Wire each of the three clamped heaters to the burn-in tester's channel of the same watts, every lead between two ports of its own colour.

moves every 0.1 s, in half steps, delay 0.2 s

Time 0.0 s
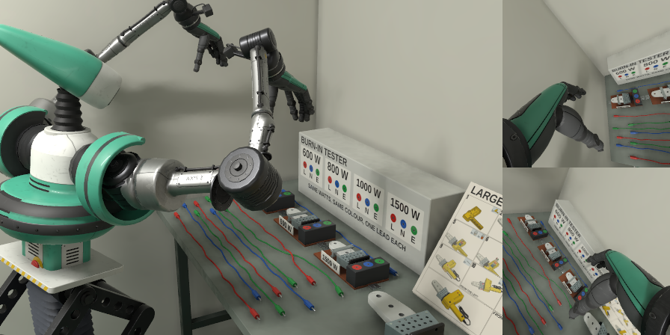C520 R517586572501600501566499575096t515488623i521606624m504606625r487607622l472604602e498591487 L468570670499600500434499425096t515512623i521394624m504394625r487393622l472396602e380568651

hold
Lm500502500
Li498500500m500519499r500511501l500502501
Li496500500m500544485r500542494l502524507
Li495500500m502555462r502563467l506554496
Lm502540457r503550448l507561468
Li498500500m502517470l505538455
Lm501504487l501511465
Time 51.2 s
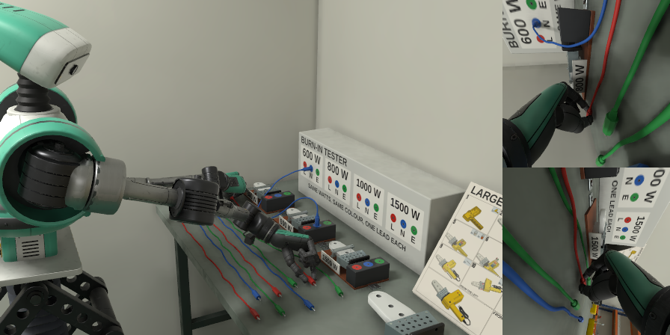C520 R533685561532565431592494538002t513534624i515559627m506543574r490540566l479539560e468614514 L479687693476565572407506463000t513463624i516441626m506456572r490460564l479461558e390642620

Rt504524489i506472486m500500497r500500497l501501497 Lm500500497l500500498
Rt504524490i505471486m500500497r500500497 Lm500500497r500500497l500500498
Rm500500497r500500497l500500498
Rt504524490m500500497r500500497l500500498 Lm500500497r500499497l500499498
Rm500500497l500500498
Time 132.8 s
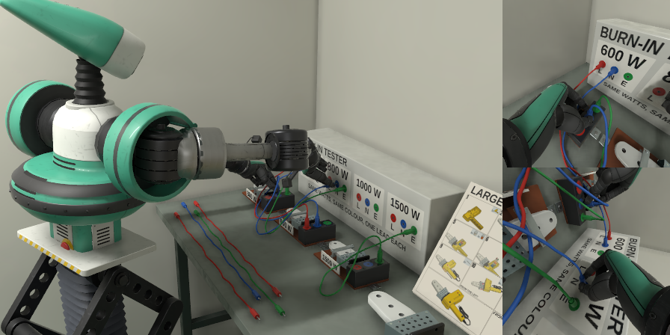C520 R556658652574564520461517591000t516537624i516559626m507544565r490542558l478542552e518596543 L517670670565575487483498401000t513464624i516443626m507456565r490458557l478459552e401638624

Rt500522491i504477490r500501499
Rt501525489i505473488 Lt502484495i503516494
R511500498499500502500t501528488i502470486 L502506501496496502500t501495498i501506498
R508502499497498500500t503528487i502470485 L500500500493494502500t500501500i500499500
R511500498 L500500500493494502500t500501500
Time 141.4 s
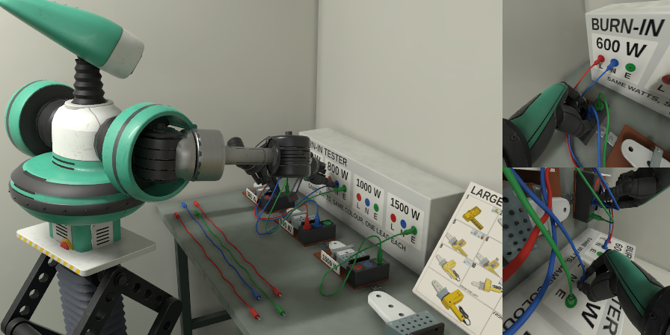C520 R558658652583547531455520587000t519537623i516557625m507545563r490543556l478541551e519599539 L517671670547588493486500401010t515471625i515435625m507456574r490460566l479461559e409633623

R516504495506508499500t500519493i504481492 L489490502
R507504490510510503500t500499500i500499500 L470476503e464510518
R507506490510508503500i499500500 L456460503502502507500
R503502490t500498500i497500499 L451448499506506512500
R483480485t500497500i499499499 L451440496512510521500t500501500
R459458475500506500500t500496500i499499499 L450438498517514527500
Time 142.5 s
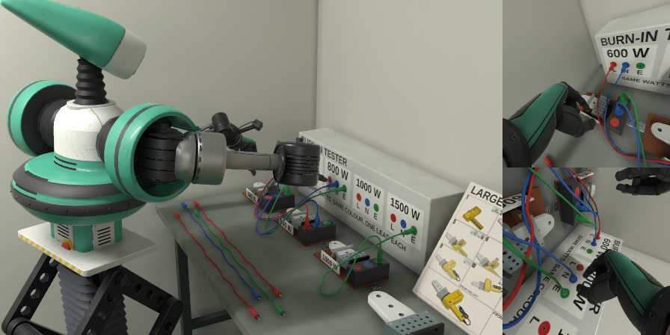C520 R547648644586547520471511595008t518530624i515564625m507543566r490542558l478541553e523599531 L499653672525597503472510404011t515472625i515435625m507456574r490460566l479461560e397631633

R527494453502514501500r500500502l500500502 L490514530
R524500473t499499500m500500502r500500502l500500502 L495512516
Rm499500502
R500500500m499500502r500500502
Rm500500502r500499501
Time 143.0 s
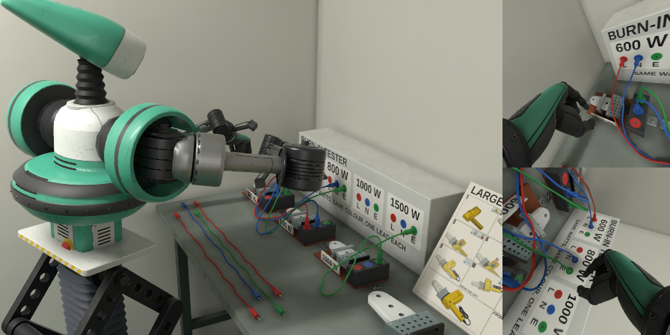C520 R548642631587549504492506600010t516529624i515565625m507543570r490541564l478539558e525599524 L494654680519598506468512406011t515472625i515435625m507456574r490460566l479461560e395629636

Rm500500502r500499501
Rm500500502
R500498497 L498498499
L497496498
R498498499 L497496498
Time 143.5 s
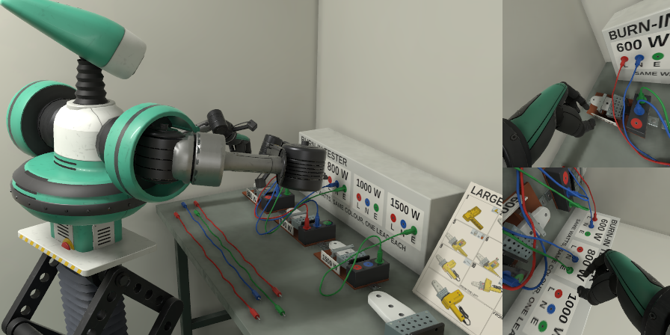C520 R548642631587549503493506600010t515529624i515565625m506543573r490540566l478539559e525599524 L493654680519598506468512406011t515472625i515435625m507456574r490460566l479461560e395629636

hold
hold
L500498500
B499500499
B492502495
B481507487
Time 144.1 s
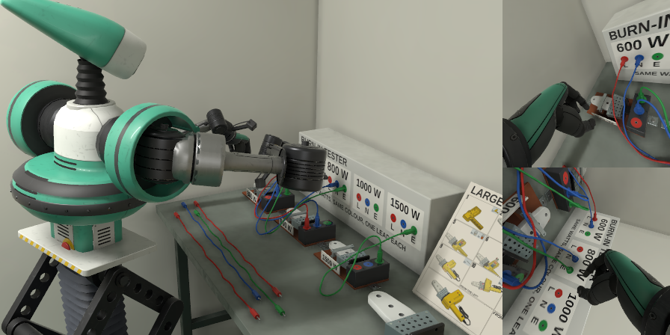C520 R548642631587549503493506600010t515529624i515565625m506543574r490540566l478539559e525599524 L493654680519598506468512406011t515472625i515435625m507456574r490460566l479461560e394630636

B467512478
B455517470
B445520465
B441523461
B441523461
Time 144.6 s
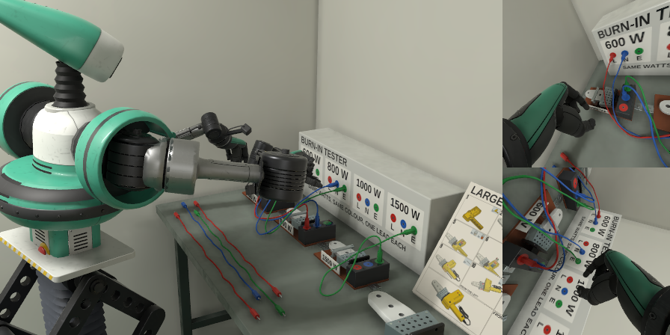C520 R541643614587549497499507600010t515529624i515565625m506543574r490540566l478539559e513599511 L489654667519598504462511408011t515472625i515435625m507456574r490460566l479461560e389630631

B446521463
B453518468
B463514474
B475509483
B489504492
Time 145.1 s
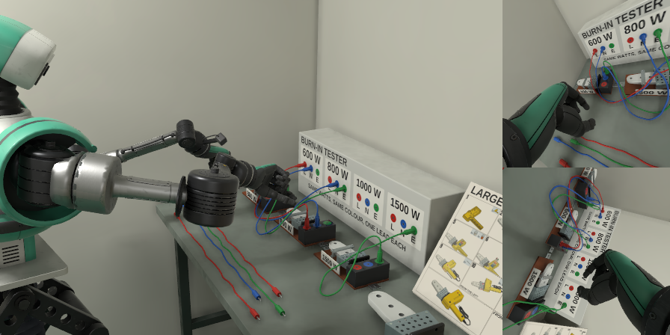C520 R523642585586549487511506599010t515529624i515565625m506543574r490540566l478539559e480599484 L478653643520598503451512413011t515472625i515435625m507456574r490460566l479461560e373630619

hold
R508506503
hold
hold
hold
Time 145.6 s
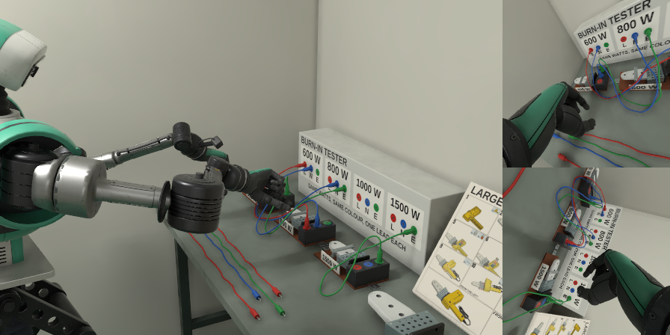C520 R519643579586549484514506599010t515529624i515565625m506543574r490540566l478539559e473599479 L476654638519598502449512415011t515472625i515435625m507456574r490460566l479461560e370630617

hold
hold
hold
hold
hold
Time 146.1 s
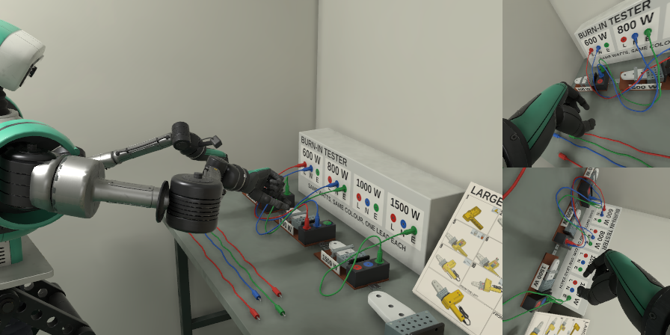C520 R519642579586549484514506599010t515529624i515565625m506543574r490540566l478539559e473599479 L476654638520598502449512415011t515472625i515435625m507456574r490460566l479461560e370630617

R491514471504516501500 L479502529512508511500
R484530444508534503500 L461508561524516525500
R481542431509548504500 L451514578534522535500
R482542433512556504500 L450518575539526541500
R484546434514562505500 L453522572544528545500
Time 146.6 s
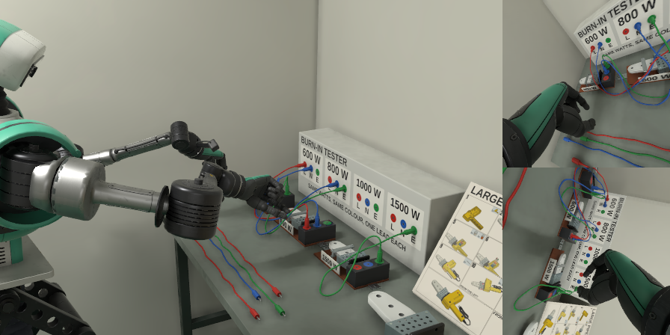C520 R517646571582551474529503596010t515529624i515565625m506543574r490540566l478539559e472601477 L471655646509599511441515420011t515472625i515435625m507456574r490460566l479461560e368628619

R486546438514564505500e491530526 L456524567544528545500
R488550442511564505500e490530530 L456532564544528545500
R488556445511562505500e486534529 L455538566543528543500
R489568447511560505500e484540525 L455552566541526542500
R491572454512552504500e482540521 L458564561537524537500
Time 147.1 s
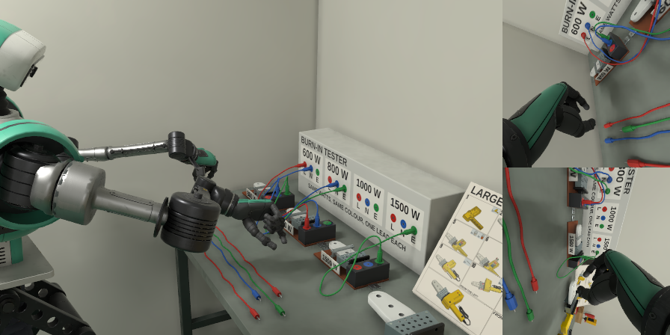C520 R512659554556560443574496567010t515529624i515565625m506543574r490540566l478539559e470609481 L458661666481585550418514444011t515472625i515435625m507456574r490460566l479461560e362624626

R492572467506534502500e484536515 L468572544524516525500
R496558482e486524509 L482560524512508511500
R499536492500504500500 L494538508
hold
hold
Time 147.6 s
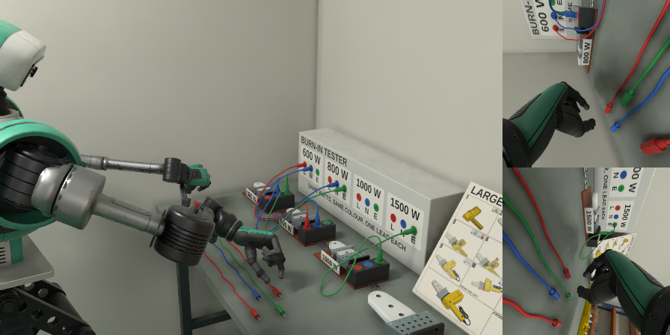C520 R510676545534565432591495541010t515529624i515565625m506543574r490540566l478539559e466618486 L449676678472565570409505459011t515472625i515435625m507456574r490460566l479461560e358625627

L498498499
hold
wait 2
R500498503
hold
hold
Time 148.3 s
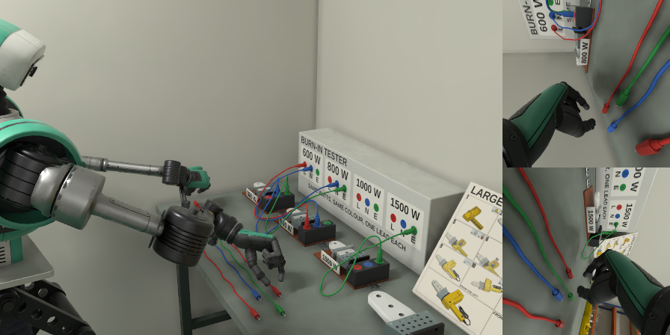C520 R510677545534565432591495541010t515529624i515565625m506543574r490540566l478539559e466619486 L449677678472566570409505459011t515472625i515435625m507456574r490460566l479461560e358626626

hold
R503516510t500502500i500498500 L506522499
R505532516t500504499i500496499r500500499 L508542499501498498500
R504538515t500501500i500498500r500500501 L507548500
R502532507t500502499i500497499r500500499 L504538501
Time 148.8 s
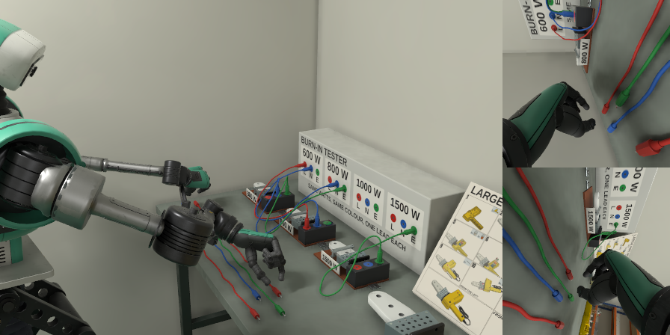C520 R510677546534565432591495541010t515529624i515565625m506543574r490540566l478539559e465619487 L450678678472566570409505459011t515472625i515435625m507456574r490460566l479461560e359626626

R502526501t500499501i500501501r500500501 L500528500
R501518498t500502500i500497500r500500499 L498518499
Rt500505499i501494499m500500497r500500497l501500498 L500508500
R499504502502500501500t501499500i500501500m500500501r500500501l501500501 Lt501500500
Rt501498501r500500501 L500504500t502500500
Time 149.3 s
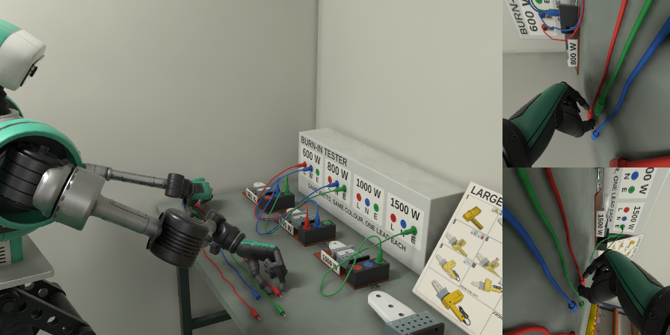C520 R511685548534565432591495541007t515531624i515562626m506543574r490540566l478539559e463622491 L451687678472565570409506458011t514472624i515435625m507456574r490460566l479461560e362629622

R500502500t501497501i499505501
Rt502497501
Rt502497501i499503500 Lt504499500
Rt502501501i500498500 Lt503497500i500502500
R501506498t502504501i501495500 L499506502t502495500i500505500
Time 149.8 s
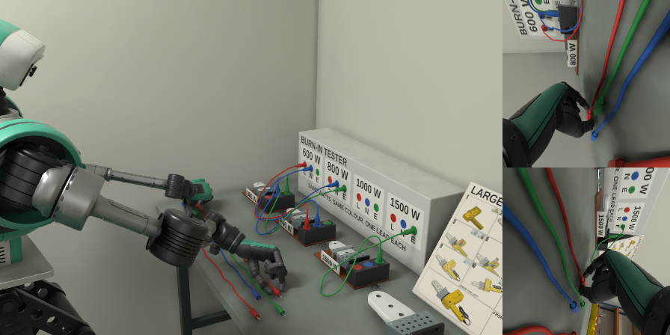C520 R511685548534566433591495541006t514532624i515563626m506543575r490540566l479539560e463623491 L451687678472565570409506459011t513472624i515435625m507456574r490460566l479461560e362629622

R501508496t502505500 L499508502
R501508496t502507500i501494500 Lt503495500i501505500
Rt502507499i501493499 Lt503495500i501506500
Rt502502499i501496499 L500508500t503495500i501506500
R501510498t503511496i502488496m500500498r500500499l500500499 Lt502495500i501508499
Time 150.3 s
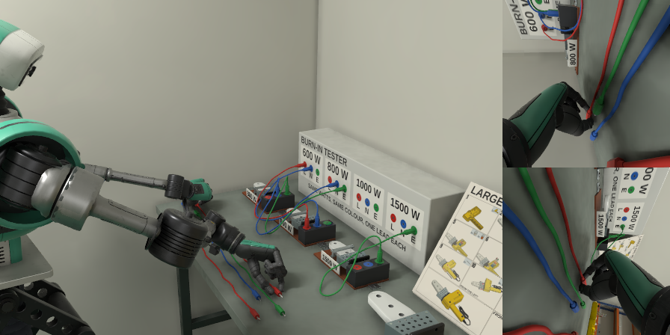C520 R511685548534566433591494541002t513535625i515561626m506543575r490540566l479539560e463623491 L451687678472565571409506459006t512468624i515439626m507456574r490460566l479461560e363629622

Rt504520492i504479491m500500497r500500497l500500497 Lt502499500i501507499
Rt504526489i505473488m500500497 Lt503490497i502513496m500500499r500500499l500500499
Rm500500497r500500497l501500497 Lt504481493i504522491m500500497r500500497l501500497
Rm500500497r500500497l501500498 Lt505474489i506529486
Rm500500497r500500497l501500498 Lm500500497r500500497l501499497
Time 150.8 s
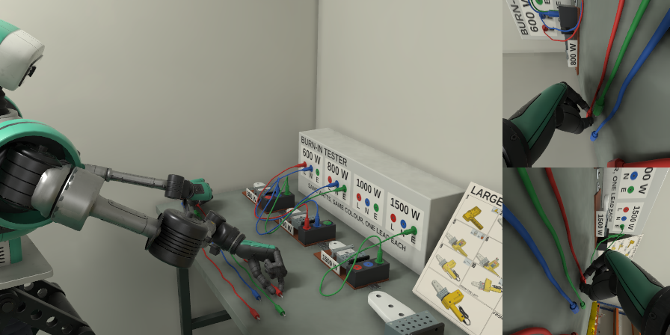C520 R511685548534566433591494541000t514537624i516559626m506543573r490540564l479539558e463623491 L451687678473565571409507459002t513466625i515441627m507456574r490460566l479461559e363629622

R498496499t504519493i504478491m500500497r500500497l500500498 L498496499t504480493i505525490m500500497r500500497l501499497
R497476500t503516494i503482493m500500497r500500497l500500498 L500474497t503484495i504521492m500500497
R496446509t503514495i503484494m500500497l500500498 L504446491t503486495i503518493m500500497r500500497l500500498e490482520
R491422519t502508498i502490497m500500497r500501498l500501498 L509422481t502490497i501511496m500500497l500500498e491476523
R488418526t502505499i501494498 L510418473t502494499i499507498m500500497r500499498e497478518
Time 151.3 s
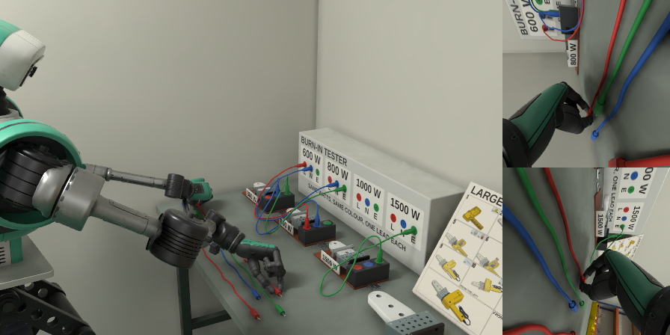C520 R511684548534566433591495541000t514537624i516559626m506544568r490540559l479540554e463622490 L451686678472565570409506459000t513464624i516443626m507456569r490460561l479460555e362629622

R486426529t501505499m500501499r499502500l500501500 L511424471t502493498l500499499
R490448525i500495498m500500501l500500501 L512446477t502492498r499498499l500499500
R495476511m500500502r500501502l500500502 Li501506498r499499500
R499494502r500500502 Lt501493498m500500501r500500501l500500501
Ri501495499m500500502 Lm500500502l500500502
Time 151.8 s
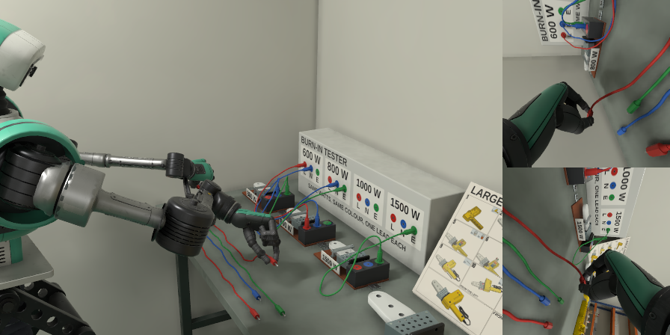C520 R508666554534566433591495541001t514535625i516559626m507544565r490541558l478541553e466616492 L454668672472565570409506459002t514466625i516443627m507456565r490459558l479459553e360624626

Lr500500501
hold
hold
R500502500
hold
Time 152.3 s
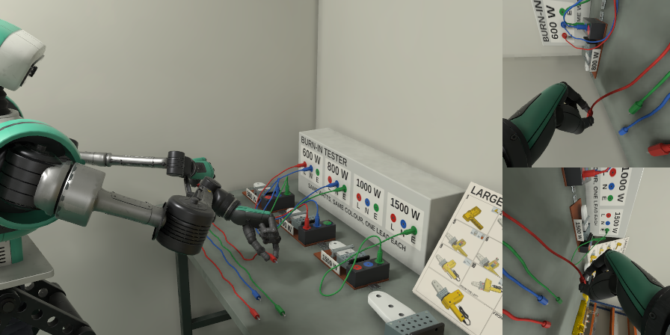C520 R508665554534566433591495541001t514536625i516560626m507544568r490541560l478541554e466616492 L454667672472565570409506459002t514466625i516442626m507456567r490459560l478459554e361624626

hold
hold
R499474509497486500500e511480491 L504470488485492487500
R499450522496470502500 L509444474471486472500
R501438533496456502500 L514436461464480461500
R499446542495450504500 L514452453461478459500
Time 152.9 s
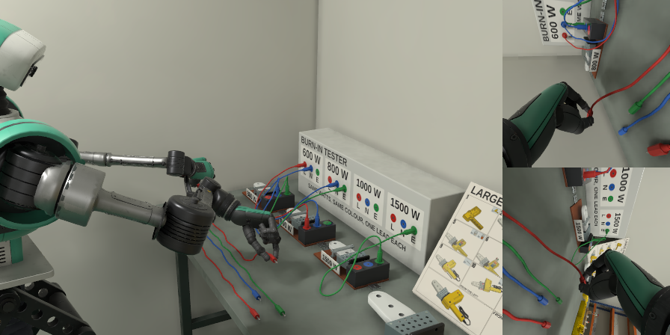C520 R508664555536565433590496544001t514536625i516560626m507544568r490541560l478541554e466615492 L454666671473568568410507457002t514466625i516442626m507456567r490459560l478459555e360624627

R501456546492446504500 L517464450457478457500
R503464547492446504500 L516470455457478457500e490510497
R504466545492446504500 L515476456457478457500
R501468546494444505500 L515478456457478457500
R504470545495444504500t500506498i501493498e509470474 L514482453457480457500
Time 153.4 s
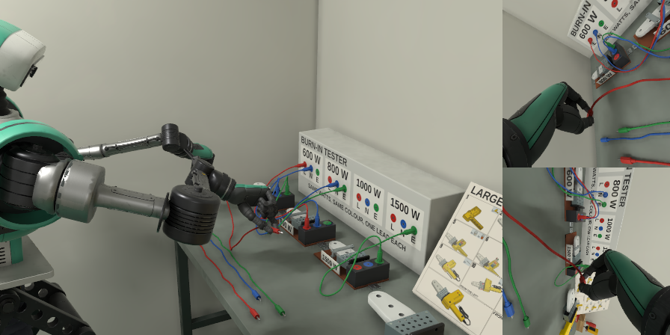C520 R510651566560563450563501578001t514536625i516560626m507544568r490541560l478541554e470607486 L459655659493594535425518436002t514466625i516442626m507456567r490459560l478459555e358625627

R506472546495446504500t500507498m500500499 L515484452459480455500
R507470552495446504500r500500499 L517484450459478455500
R507470555494446505500 L517488446457478457500
R508468560494450505500t500506498l501500499 L520488438459478458500
R510468564495458504500 L522488432461480462500
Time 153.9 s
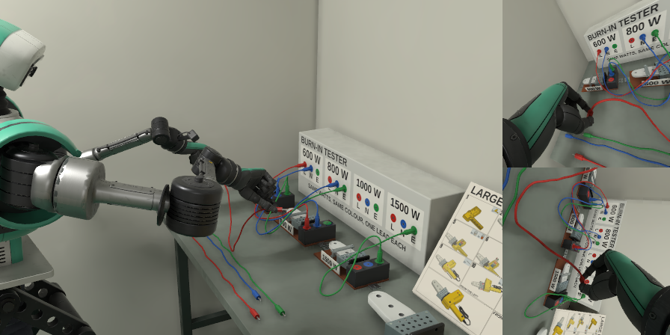C520 R511643579575563480519508598001t514536625i516559626m507544567r490541560l478541554e472601481 L464650645528596500446515417002t514466625i516442626m507456567r490459560l478459555e354632623

R509472559498472503500 L522488432473488473500
R507478548 L520488443488494486500e513514479
R504486528 L513492465
Ri501494498 Lt500494498m500500501r500500501l501501500
Rt501505499r500500501l500500501 L501500498
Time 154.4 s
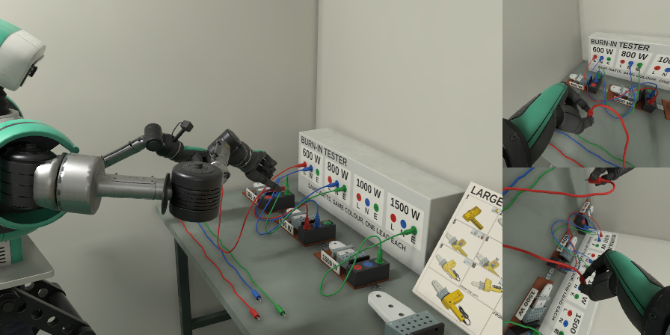C520 R513637594577564500489513599001t513536624i516559626m507544567r490541559l479541553e473596487 L470647630554582481461504408002t514466625i516442626m507456567r490459560l478459555e355640614

hold
R498500499i500495499m500500501
B502499501
B506498504
B512496508
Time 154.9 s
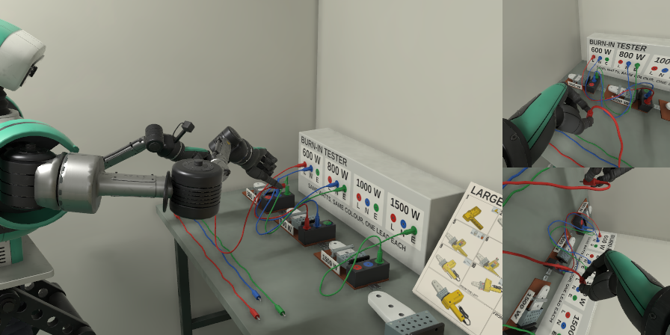C520 R513636596576564501489512599001t513535625i516559626m507544567r490541560l478541554e473596488 L471646627554582481462504408002t513466624i516443626m507456568r490459561l479460555e355640614

R503502502500500500500 B519494512
B525492515
B530491518
B534490521
R500500500 B537489523
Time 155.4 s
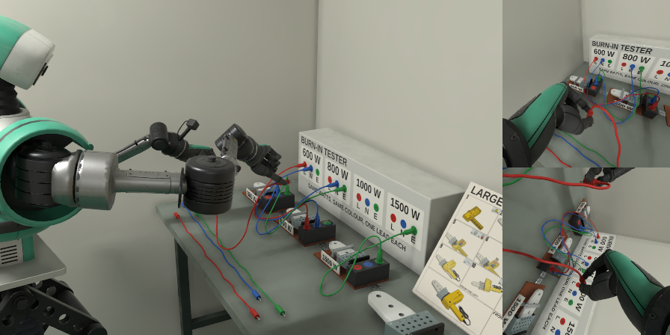C520 R518635603577564503486512598001t513535625i516559626m507544568r490541560l478541554e481596494 L474646632555582483465504407002t513466624i516443626m507456568r490459561l479460555e359640616

B538488525
B539488525
B539488525
B539488523
B536489522
